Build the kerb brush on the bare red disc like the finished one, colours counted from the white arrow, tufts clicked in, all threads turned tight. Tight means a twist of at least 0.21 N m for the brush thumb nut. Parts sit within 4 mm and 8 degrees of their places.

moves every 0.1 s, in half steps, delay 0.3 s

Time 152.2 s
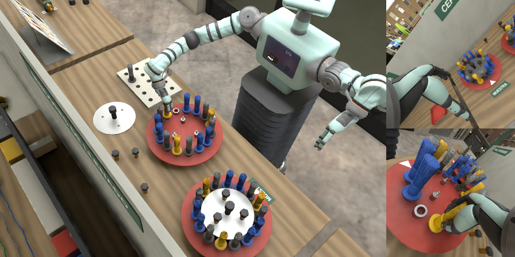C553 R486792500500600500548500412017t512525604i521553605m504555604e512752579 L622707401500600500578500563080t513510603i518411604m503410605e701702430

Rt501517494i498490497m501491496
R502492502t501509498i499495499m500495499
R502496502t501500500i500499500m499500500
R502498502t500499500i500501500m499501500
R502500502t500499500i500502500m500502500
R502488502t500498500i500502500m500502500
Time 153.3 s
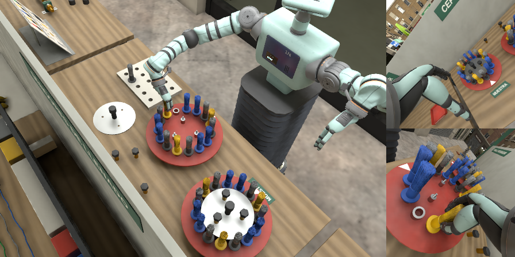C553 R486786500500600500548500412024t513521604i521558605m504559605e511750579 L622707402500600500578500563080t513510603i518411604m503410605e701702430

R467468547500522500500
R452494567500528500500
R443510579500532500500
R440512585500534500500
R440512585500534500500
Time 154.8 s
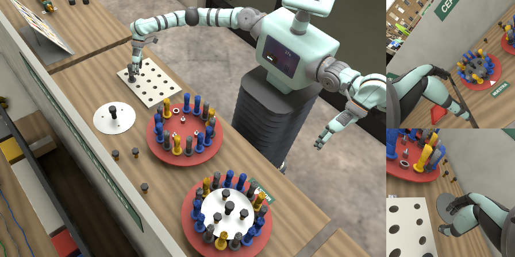C553 R446779552501600500471500404034t513516604i520563605m505563605e514740610 L622707402500600500578500563080t513510603i518411604m503410605e701702430

R468506543502518500500
R484502524502510502500
R496498509
R502496502
R502496500500500500500
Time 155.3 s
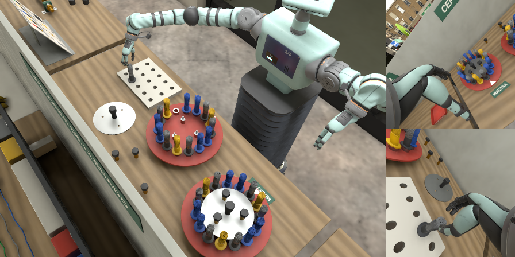C553 R434782569501600500449500414034t513516604i520563605m505563605e513739609 L622707402500600500578500563080t513510603i518411604m503410605e701702430

hold
hold
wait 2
R504496499
hold
hold
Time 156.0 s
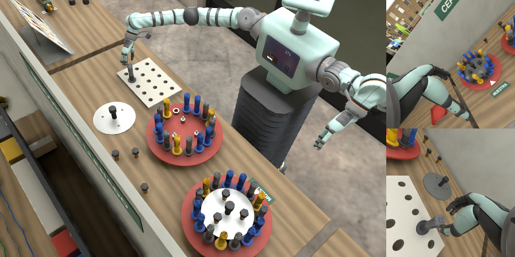C553 R434782569500600500449500414034t513516604i520563605m505563605e513739609 L622707402500600500578500563080t513510603i518411604m503410605e701702430

hold
R502524502
R502552502
R502570502
R502576500t500503500i500497500m500497500
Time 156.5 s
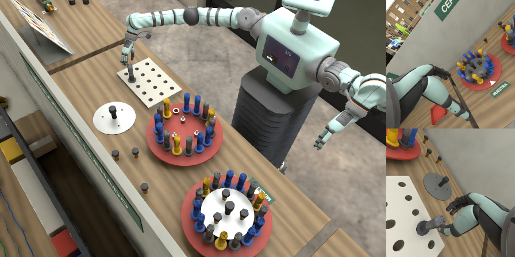C553 R434785569500600500449500414034t513516604i520563605m505563605e514740609 L622707402500600500578500563080t513510603i518411604m503410605e701702430

R502564500t500509500i500491500m500492500
R502542500t500505500i500495500m500495500
R502518500t501507499i499497499m500497499
Rt501513497i499494498m500495498
Rt502519494i499491498m500491497
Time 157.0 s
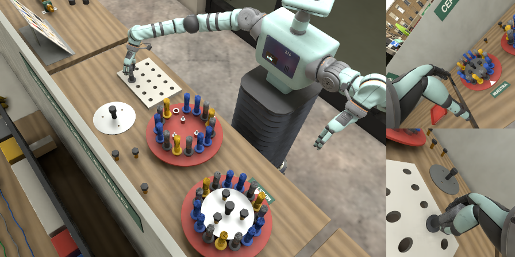C553 R434802569500600500449500414023t513522604i520557605m505557605e514748603 L622707402500600500578500563080t513510603i518411604m503410605e701702430

R502492500t501515495i499492498m500493497
R502472500i499491498m500492497
R502446500t501514495
R504420503t501515495
R506404499500498500500t501516495m500491497
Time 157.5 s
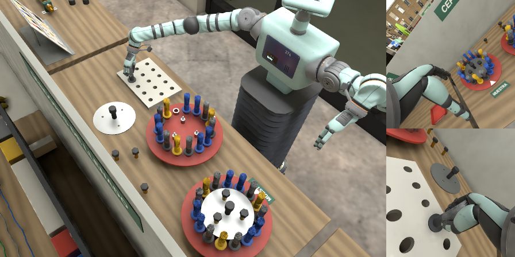C553 R434802569500600500449500414018t513526604i520556605m505556605e514748603 L622707402500600500578500563080t513510603i518411604m503410605e701702430

R519416485500492500500
R534440469500486500500t502517494i498491497
R551464452498480500500
R566478437498478500500
R574486428500478500500
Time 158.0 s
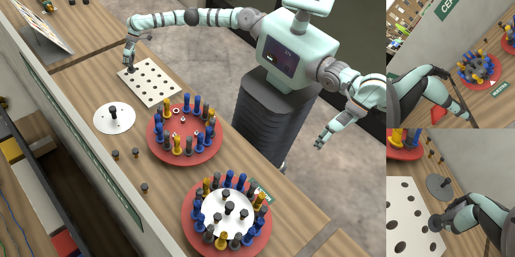C553 R436782567500600501452500412017t513526604i520555605m505556605e514740610 L622707402500600500578500563080t513510603i518411604m503410605e701702430

R576488426498476500500
R576486426498476498500e502498502
R578486426498478498500
R576486426498478500500
R576488426498476500500
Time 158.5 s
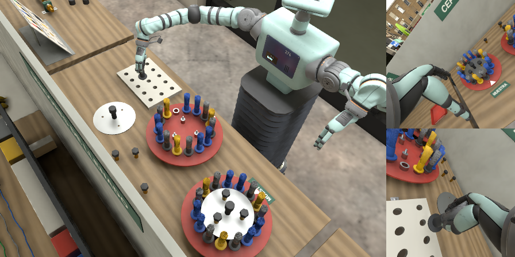C553 R454778549499600500471500404017t513526604i520555605m505556605e517740615 L622707402500600500578500563080t513510603i518411604m503410605e701702430

R576488426500476498500
R576486426500476498500
R576486426498476500500
R576486428498478500500
R571486431498478498500
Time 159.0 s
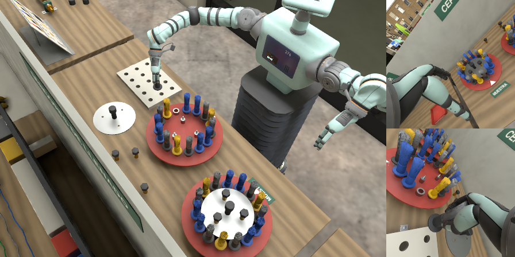C553 R475775528500600501492501400017t513526604i520555605m505556605e515740612 L622707402500600500578500563080t513510603i518411604m503410605e701702430

R566486437498480498500
R551488452498484500500
R534492469500490500500
R517496487500496500500
R504496499498498500500
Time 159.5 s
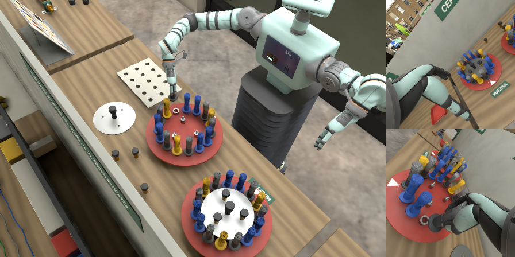C553 R494772510500600500512500401017t513526604i520555605m505556605e511742601 L622707402500600500578500563080t513510603i518411604m503410605e701702430

hold
hold
R502496502
hold
R502510500
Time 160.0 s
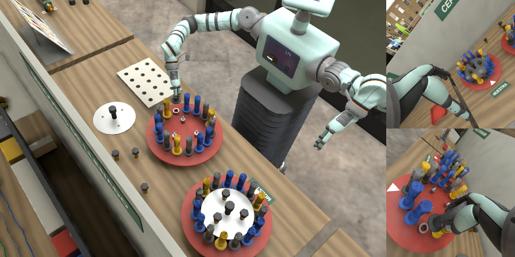C553 R497772507500600500516500401017t513526604i520555605m505556605e511743598 L622707402500600500578500563080t513510603i518411604m503410605e701702430

R500538502
R500554502
R499556504
R502550502t503516495m499490496
R502538502
R502532502
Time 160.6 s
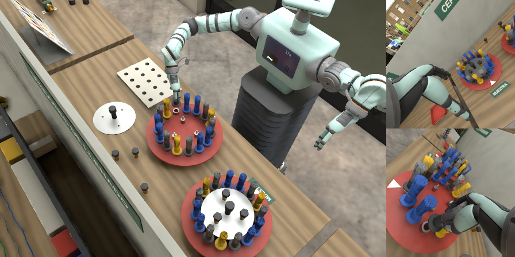C553 R496781506500600500516500401017t513526604i520555605m505556605e513749598 L622707402500600500578500563080t513510603i518411604m503410605e701702430

R503530505
R503528505
R503528505
R501530504
R501528504t501518494m501493498
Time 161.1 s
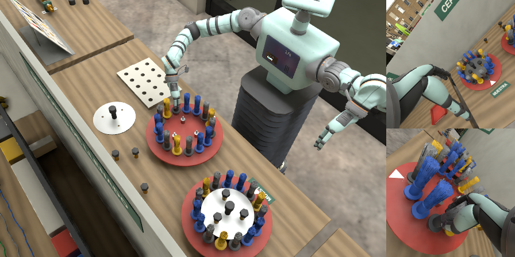C553 R496791507500600500516500401017t514525604i520555605m504555604e515753598 L622707402500600500578500563080t513510603i518411604m503410605e701702430

R501516504e506512499
R501496504
R502486502
hold
hold
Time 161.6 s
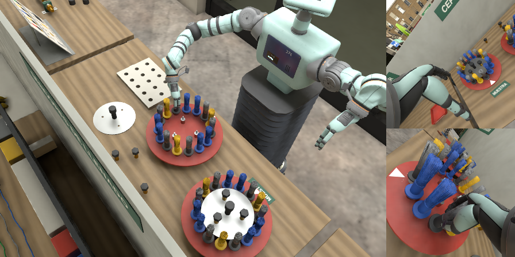C553 R497792507500600499515499401017t514525604i520554604m504555604e515754598 L622707402500600500578500563080t513510603i518411604m503410605e701702430

hold
hold
R502494502t500509497i499496499m500496498
R502498502t500499500i500499500m500499500
Ri500501500m500501500
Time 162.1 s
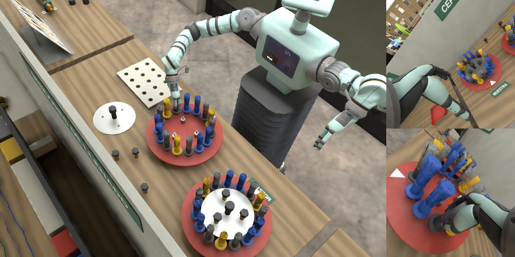C553 R496791507500600500516500401017t514525604i520555605m505555605e515754598 L622707402500600500578500563080t513510603i518411604m503410605e701702430

R502496502
R502474502t500500499i500501500m500501500
R502446502t500499500i500501500m500502500
R502422502t500491500i500508500m500508500
R500408502500502500500t499484500i500516500m500515499
R491416505500514500500t499484500i500516500
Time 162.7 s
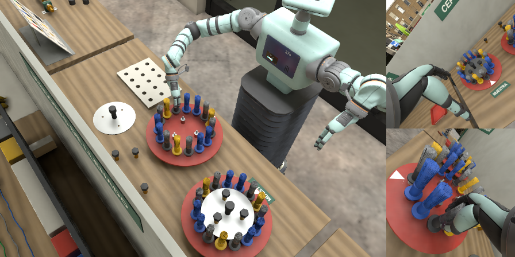C553 R497788507500600500516500401022t514523604i520557605m505558605e515753598 L622707402500600500578500563080t513510603i518411604m503410605e701702430

R481434507500526500500t499491500i500507500m501506500
R462460509500532500500t499498500
R447482513500536500500t500501500i500498500
R438494515500538500500
R436498517500536500500
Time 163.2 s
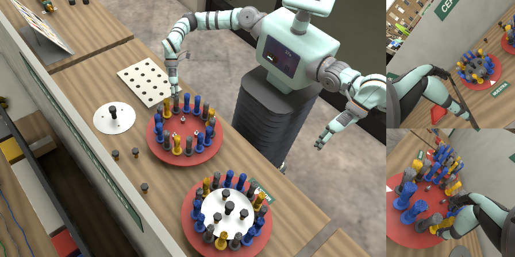C553 R493768508500600500502500400053t513507604i520572605m505572605e510740599 L622707402500600500578500563080t513510603i518411604m503410605e701702430

R438498515500536500500
R438498515500536502500
R438498515500536502500
R438498515500536502500
R438500515500538502500
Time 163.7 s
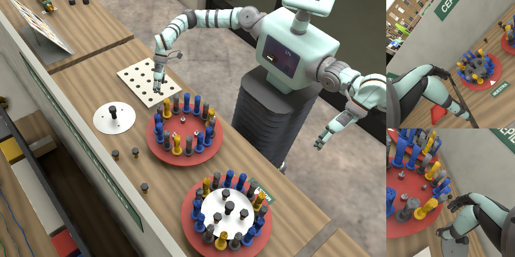C553 R474767512500600500465500407050t513508604i520571605m506571605e510737600 L622707402500600500578500563080t513510603i518411604m503410605e701702430

R438500515500538502500
R439498514500536502500
R441498514502536500500
R449498513502530500500
R462498509500522502500
